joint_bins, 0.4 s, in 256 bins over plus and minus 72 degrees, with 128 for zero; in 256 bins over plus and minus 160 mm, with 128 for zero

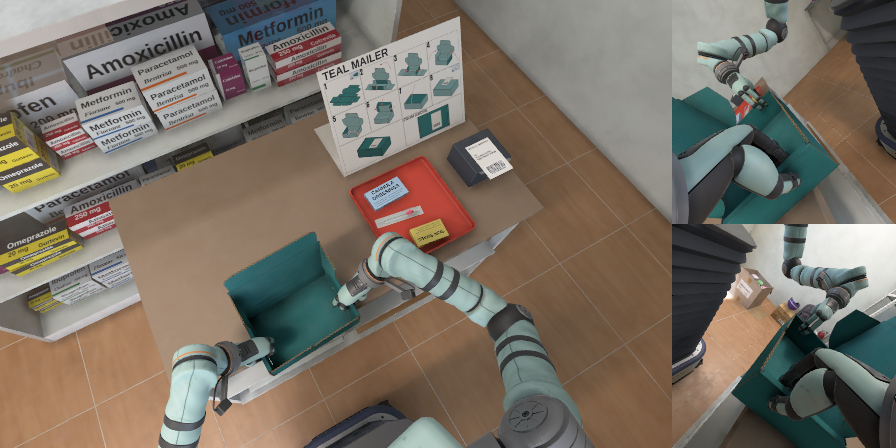R joints 37 38 -20 107 107 -102 -13, 451 -133 780, -1 4 -100, 2 100 4, 5, tips 12 30 105, 17 46 105, 3 48 105. L joints 35 29 -21 112 96 -104 -3, 439 89 777, 0 -3 -100, -12 99 -3, 5, tips 13 -28 104, 17 -45 105, 3 -46 106. Torso joints 172. Base. Camera 258 2 1719, 38 -20 -91, -46 -89 0

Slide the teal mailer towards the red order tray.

142 123 126 104 134 124 115 0 128 128 128 128 128 128 128 128 128 134 125 131 117 125 129 126 0 128 128 128 128 128 128 128 128 128 128 128 128 128
